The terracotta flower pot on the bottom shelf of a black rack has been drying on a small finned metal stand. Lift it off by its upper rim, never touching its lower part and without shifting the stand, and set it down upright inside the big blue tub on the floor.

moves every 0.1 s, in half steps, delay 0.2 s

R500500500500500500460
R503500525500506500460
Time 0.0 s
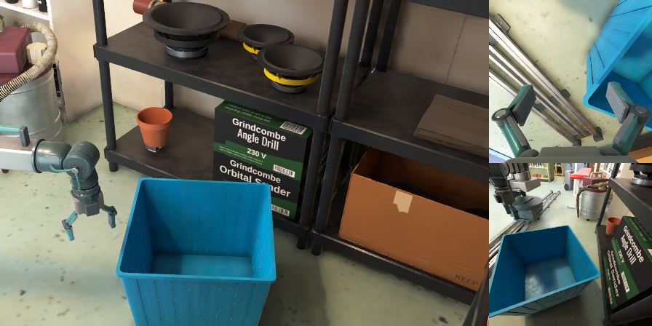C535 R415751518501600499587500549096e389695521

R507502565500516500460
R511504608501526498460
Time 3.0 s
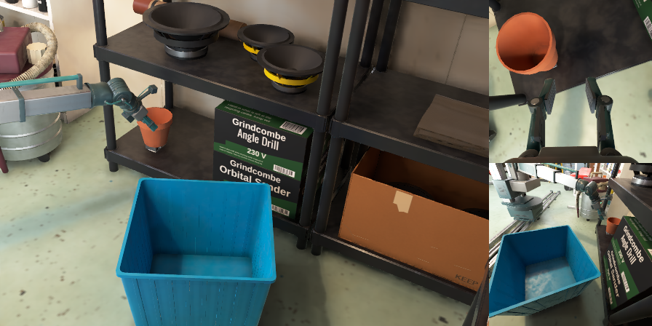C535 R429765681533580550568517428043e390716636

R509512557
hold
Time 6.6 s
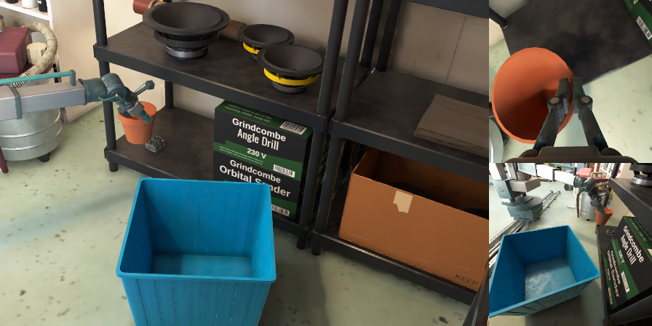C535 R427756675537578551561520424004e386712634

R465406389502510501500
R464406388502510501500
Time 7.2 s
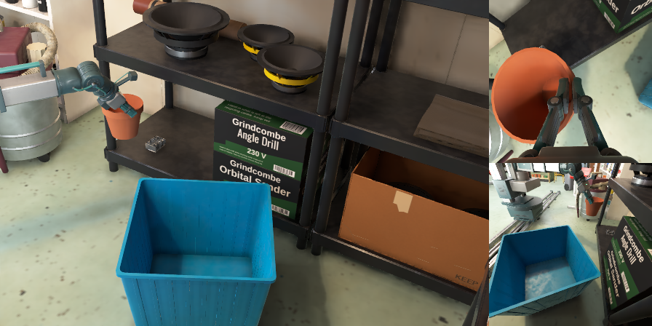C535 R418735648542578547555520419004e374693611

R481450443
hold
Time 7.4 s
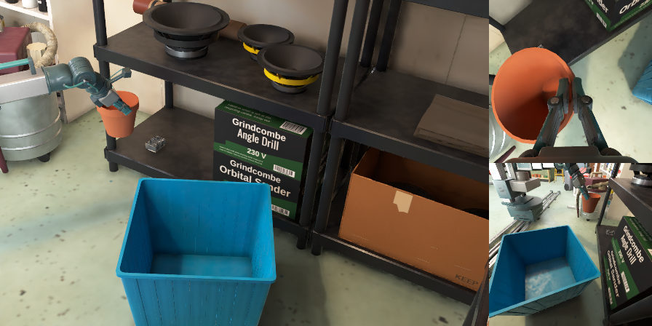C535 R416729641543577547552521417004e370688604

R496488488
hold
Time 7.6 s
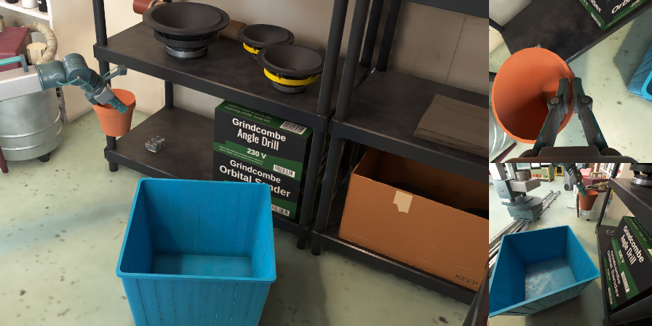C535 R414725636544578545551520416004e367683599

hold
hold
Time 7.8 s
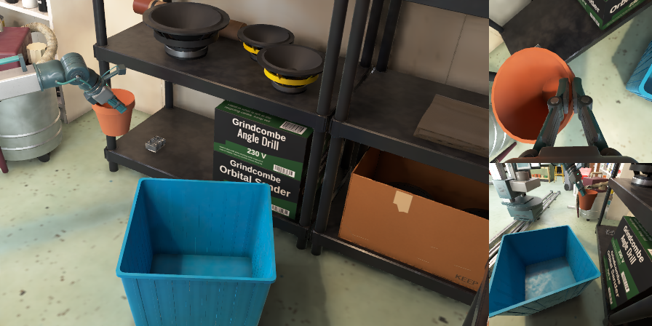C535 R414724635544578545551520416004e367683599

hold
B500496500
B500488500
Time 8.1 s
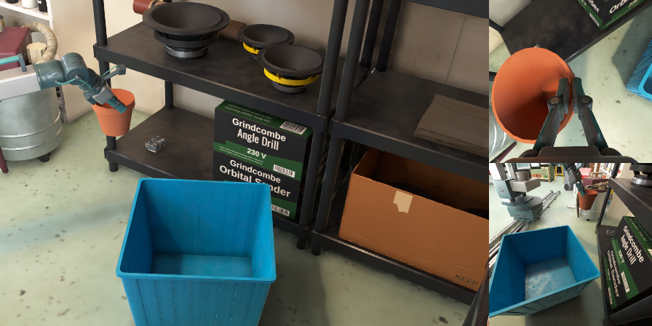C535 R414724635544578545551520416004e367683598

R500496500 B500478500
B501468500
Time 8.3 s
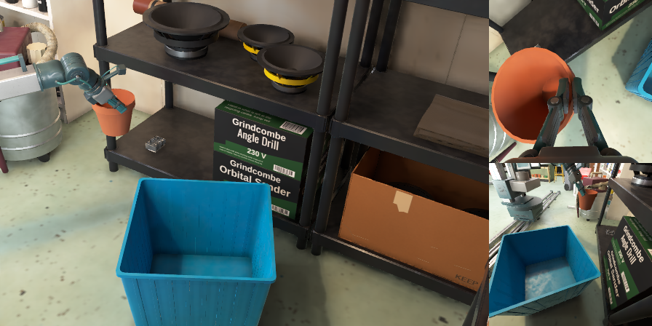C535 R415724635544578545551520416004e367683598

B501460500
R500498500503500502500 B501452500
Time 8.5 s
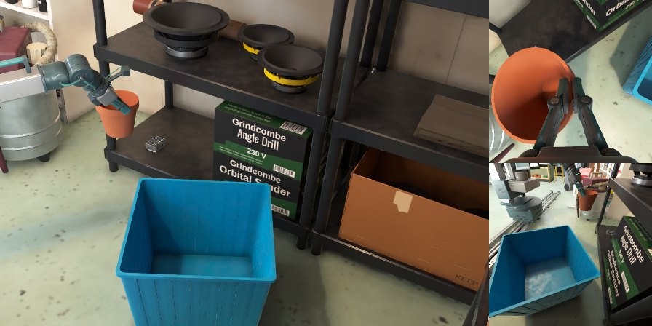C535 R418724633544578545551520416004e370683596

B501445500
B501439500
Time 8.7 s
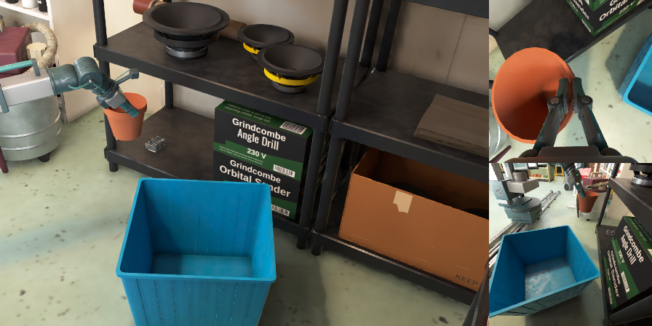C535 R427724628544578545551520416004e377682593

B501434500
B501431500
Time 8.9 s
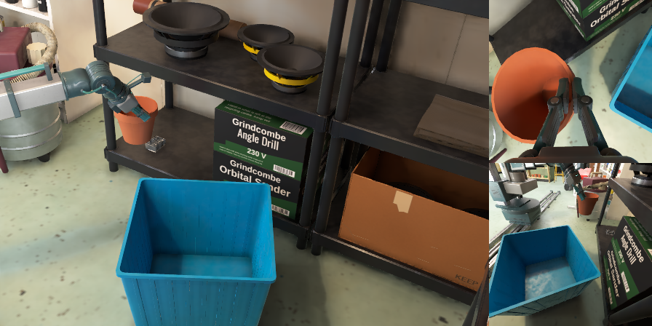C535 R434724624544578545551520416004e387683587

B501428500
B501426500
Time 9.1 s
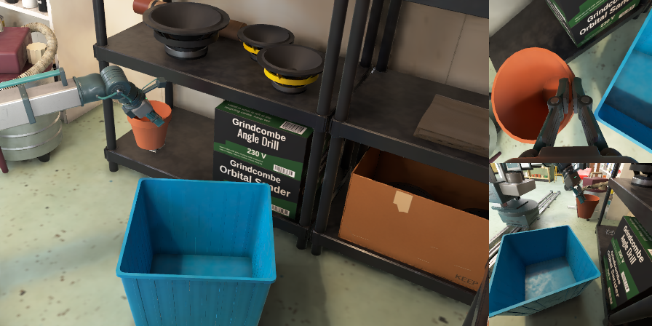C535 R446724618544578545550521416004e399683581

B501426500
B501427500
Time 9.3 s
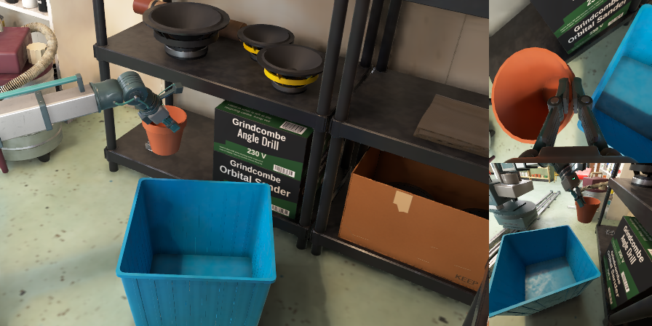C535 R459724611544578545551521416004e412683574

B501429500
B501432500
